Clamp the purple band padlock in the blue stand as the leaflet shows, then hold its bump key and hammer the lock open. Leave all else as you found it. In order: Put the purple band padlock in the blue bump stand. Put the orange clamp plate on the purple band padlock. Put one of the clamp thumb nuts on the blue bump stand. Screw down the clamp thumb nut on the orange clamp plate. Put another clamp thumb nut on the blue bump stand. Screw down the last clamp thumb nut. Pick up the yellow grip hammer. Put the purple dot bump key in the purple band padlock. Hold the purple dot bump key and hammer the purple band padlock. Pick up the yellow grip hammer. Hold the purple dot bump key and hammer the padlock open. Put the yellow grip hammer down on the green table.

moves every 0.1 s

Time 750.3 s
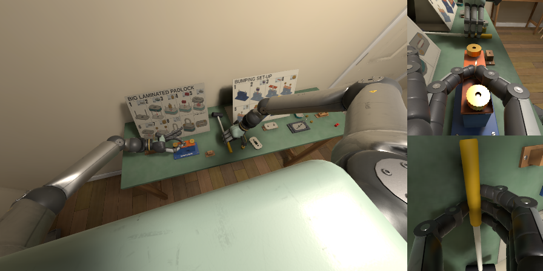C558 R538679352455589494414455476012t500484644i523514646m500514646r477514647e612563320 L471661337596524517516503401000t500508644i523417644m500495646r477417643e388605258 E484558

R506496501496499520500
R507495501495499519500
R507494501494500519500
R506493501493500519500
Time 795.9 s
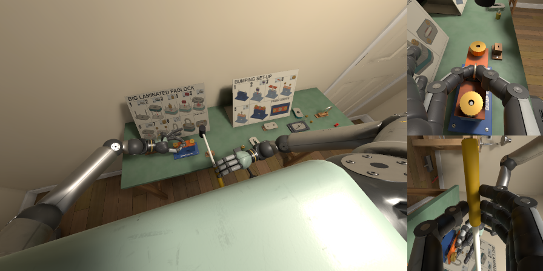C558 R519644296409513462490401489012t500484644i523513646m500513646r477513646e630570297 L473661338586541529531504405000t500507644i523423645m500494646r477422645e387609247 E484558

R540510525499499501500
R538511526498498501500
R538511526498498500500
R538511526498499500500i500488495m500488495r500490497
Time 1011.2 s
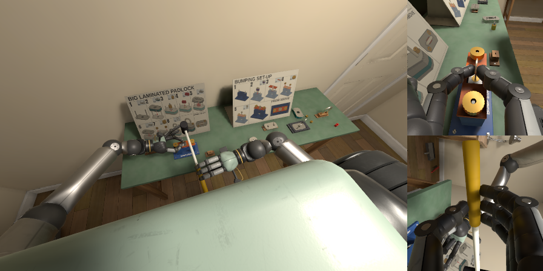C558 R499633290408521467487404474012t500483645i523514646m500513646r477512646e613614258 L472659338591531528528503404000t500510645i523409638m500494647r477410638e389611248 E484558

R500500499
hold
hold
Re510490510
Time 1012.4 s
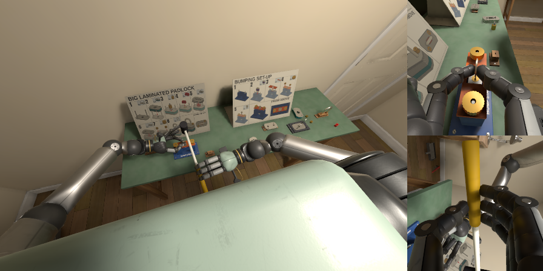C558 R498634291408522467487404474012t500483645i523514646m500513646r477512646e628593276 L472659338591531528528503404000t500510645i523409638m500494647r477410638e389611248 E484558

Re505481520
Re503482519
Re502483518
Re501484517
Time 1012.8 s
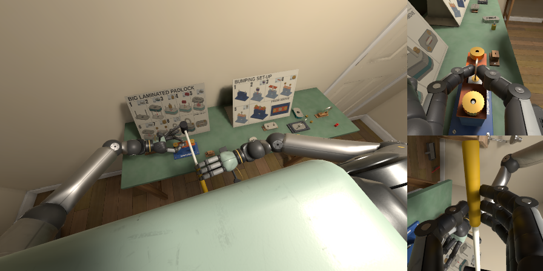C558 R499633291408522467487405473012t500483645i523514646m500513646r477512646e630585285 L472659337591531528528503404000t500510645i523409638m500494647r477410638e389611248 E484558

Re500487515
Re499489513
hold
hold
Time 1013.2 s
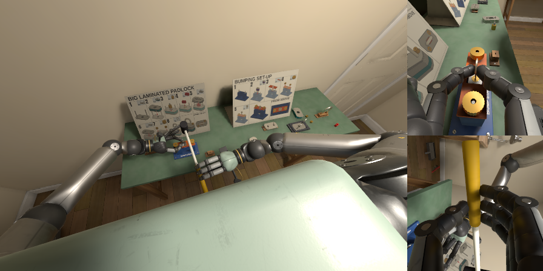C558 R499633290408522467487405474012t500483645i523514646m500513646r477512646e630580290 L472659337591531528528503404000t500510645i523409638m500494647r477410638e389611248 E484558

R500499498
Rt500523489m500489496
hold
hold
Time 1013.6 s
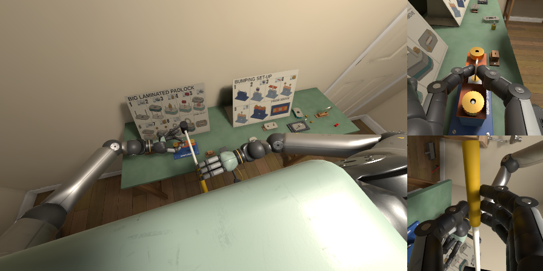C558 R499633290408522467487405473012t500483645i523514646m500513646r477512646e630580290 L472659337591531528528503404000t500510645i523409638m500494647r477410638e389611248 E484558

Re499496506
Re498492510
Re498492510
R500499499e498493509
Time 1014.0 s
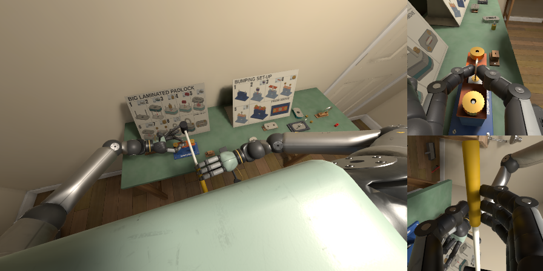C558 R499633290408522467487405473012t500484645i523514646m500513646r477512646e629577293 L472659337591531528528503404000t500510645i523409638m500494647r477410638e389611248 E484558

Re498493509
Re497493509
Re497493509
hold
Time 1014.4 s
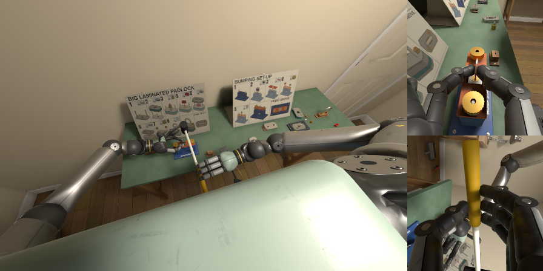C558 R499633290408522467487405473012t500484645i523514646m500513646r477512646e629574296 L472659337591531528528503404000t500510645i523409638m500494647r477410638e389611248 E484558

hold
hold
R493513498496500499500
R487524497492500498500
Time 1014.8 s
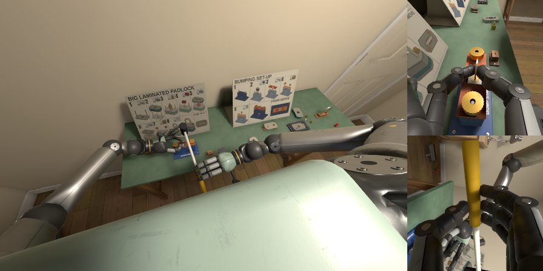C558 R497637290408522466485404478012t500484645i523514646m500513646r477513646e627576298 L472659338591531528528503404000t500510645i523409638m500494647r477410638e388611248 E484558

R490517497494500498500
R496505499
hold
hold
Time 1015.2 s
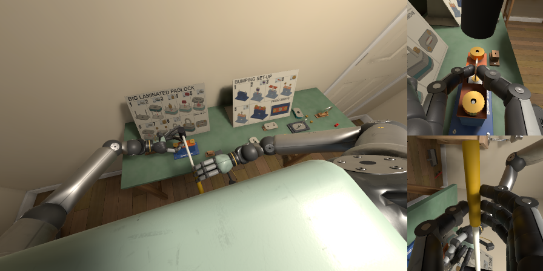C558 R495640290409522465484403482012t500484645i523514646m500513646r477513646e624580299 L472659337591531528528503404000t500510645i523409638m500494647r477410638e389611248 E484558

hold
hold
R499474495507500505500
R499447492513499510500e513476495
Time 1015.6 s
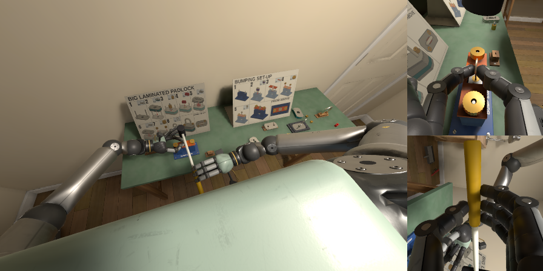C558 R495633289408519467489404475012t500484645i523514646m500513646r477513646e626579298 L472659337591531528528503404000t500510645i523409638m500494647r477410638e389611247 E484558

R495429494520499511500
R491432498522499509500
R494473498509500504500
R499527498491500498500
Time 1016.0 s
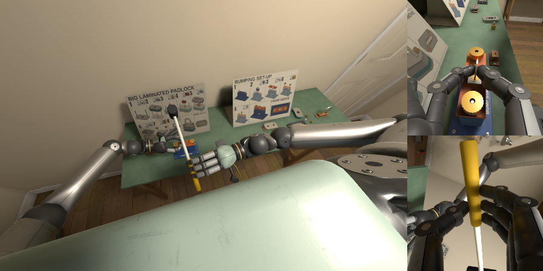C558 R493616288406517469497409459012t500484645i523514646m500514647r477513646e630569297 L472659338591531528528503404000t500510645i523409638m500494647r477410638e389611248 E484558

R503572502476500493500
R505597507468500489500
R507586507472500490500e472540511
R512507501498500499500e503494500
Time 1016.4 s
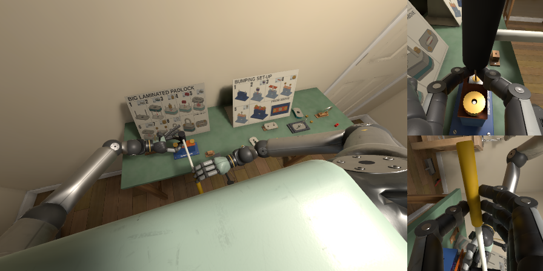C558 R495649290409515462485401495012t500484645i523512645m500514647r477515647e620586300 L472659337591531528528503404000t500510644i523409638m500494647r477410638e389611247 E484558

R518429495524500507500i500490496m500488495r500487495
R510436491521500506500r500490496
R493500492500500500500
R484538497488500496500
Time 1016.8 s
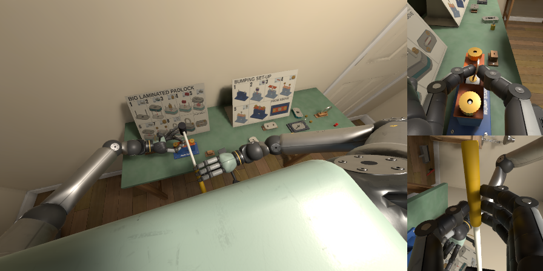C558 R496636289408517465489402481012t500484645i523515646m500514647r477513646e627576299 L472659338591531528528504404000t500510645i523409638m500494647r477410638e388611249 E484558

R489525501
R497505501
R501500497500500500500
R501499496
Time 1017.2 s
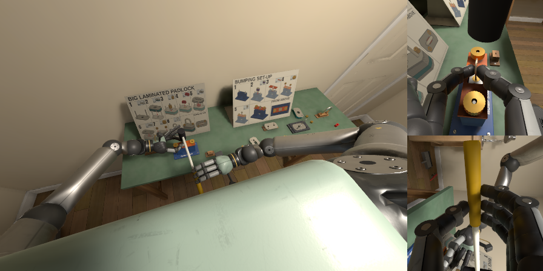C558 R495639288408516464488402486012t500484645i523515646m500514647r477513646e624581299 L472659337591531528528503404000t500510645i523409638m500494647r477410638e389611247 E484558

hold
R500487499505500503500
R502466498513500507500
R499444497520499510500
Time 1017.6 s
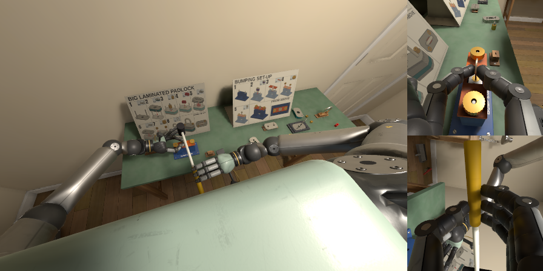C558 R495629288407515466495404473012t500484645i523515646m500514647r477513646e626578297 L472659337591531528528503404000t500510645i523409638m500494647r477410638e389611247 E484558

R493429498524499510500
R492451498516500506500
R497505497499500500500
R502554500482500495500e485526510
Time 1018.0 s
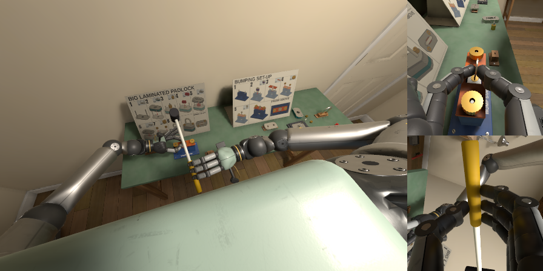C558 R493620288407514467499407463012t500484645i523514646m500514647r477513646e630571297 L472659338591531528528503404000t500510645i523409638m500494647r477410638e389611248 E484558

R504587505471500491500e475541514
R505602509467500489500e466551513
R512555505
R524470500510500503500
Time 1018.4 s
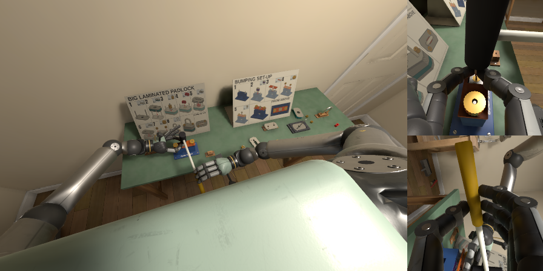C558 R498648290408512463490401494012t500484645i523513646m500514647r477515646e620587299 L473659337591531527528503404000t500510645i523409638m500494647r477410638e389611247 E484558

R529418496528501508500i500491496r500486495
R505457492515500504500i500487495m500487495r500491497
R477520491494500498500
R474535496488500497500
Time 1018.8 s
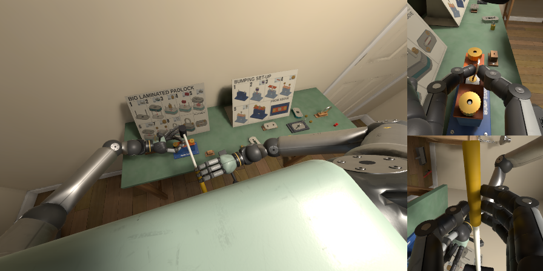C558 R496638289407513464493402483011t500484645i523515646m500514647r477513646e626578298 L472659338591531528528504404000t500510645i523409638m500494647r477410638e388611249 E484558

R488514500
hold
hold
hold
